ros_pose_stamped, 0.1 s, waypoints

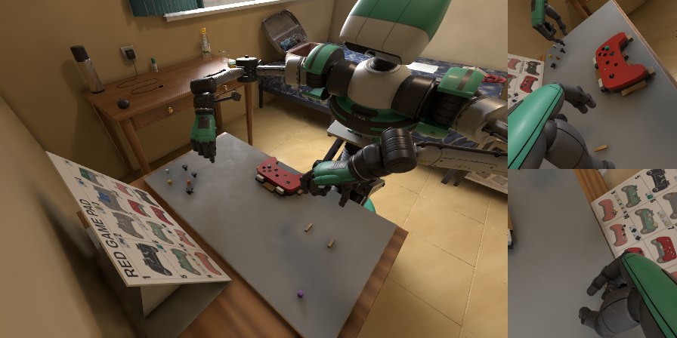R 578 -295 94, 0 1 -100, 73 69 0, 8, tips 15 30 124, 15 63 125, 7 44 74, -10 40 66, -21 39 60. L 503 73 116, 0 0 -100, -16 99 0, 78, tips 15 0 124, 24 -93 125, 6 -94 125, -10 -40 66, -21 -39 60. Base. Camera 913 213 564, -54 -52 -67, -68 73 -2
right_pose: {position: {x: 0.5784, y: -0.2950, z: 0.0943}, orientation: {x: -0.396, y: -0.918, z: -0.003, w: 0.002}}
right_gripper: {position: 0.0085}
right_thumb: {thumb_x: 0.0148, thumb_y: 0.0300, thumb_z: 0.1239}
right_index: {index_x: 0.0154, index_y: 0.0634, index_z: 0.1254}
right_middle: {middle_x: 0.0066, middle_y: 0.0435, middle_z: 0.0741}
right_ring: {ring_x: -0.0103, ring_y: 0.0400, ring_z: 0.0660}
right_little: {little_x: -0.0214, little_y: 0.0394, little_z: 0.0596}
left_pose: {position: {x: 0.5030, y: 0.0728, z: 0.1161}, orientation: {x: -0.082, y: 0.997, z: 0.001, w: 0.001}}
left_gripper: {position: 0.0779}
left_thumb: {thumb_x: 0.0147, thumb_y: -0.0004, thumb_z: 0.1242}
left_index: {index_x: 0.0238, index_y: -0.0931, index_z: 0.1255}
left_middle: {middle_x: 0.0060, middle_y: -0.0935, middle_z: 0.1254}
left_ring: {ring_x: -0.0101, ring_y: -0.0402, ring_z: 0.0661}
left_little: {little_x: -0.0213, little_y: -0.0388, little_z: 0.0597}
base: {forward: 0.0000, left: 0.0000, turn_left: 0.000}

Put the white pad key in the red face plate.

right_pose: {position: {x: 0.6132, y: -0.3350, z: 0.0931}, orientation: {x: -0.423, y: -0.906, z: -0.001, w: -0.002}}
right_gripper: {position: 0.0088}
right_thumb: {thumb_x: 0.0149, thumb_y: 0.0315, thumb_z: 0.1250}
right_index: {index_x: 0.0148, index_y: 0.0630, index_z: 0.1255}
right_middle: {middle_x: 0.0065, middle_y: 0.0436, middle_z: 0.0733}
right_ring: {ring_x: -0.0104, ring_y: 0.0408, ring_z: 0.0653}
right_little: {little_x: -0.0210, little_y: 0.0394, little_z: 0.0596}
left_pose: {position: {x: 0.5034, y: 0.0726, z: 0.1162}, orientation: {x: -0.087, y: 0.996, z: 0.002, w: 0.002}}
left_gripper: {position: 0.0784}
left_middle: {middle_x: 0.0058, middle_y: -0.0930, middle_z: 0.1254}
left_little: {little_x: -0.0211, little_y: -0.0388, little_z: 0.0598}
base: {forward: -0.0005, left: 0.0006, turn_left: 0.000}
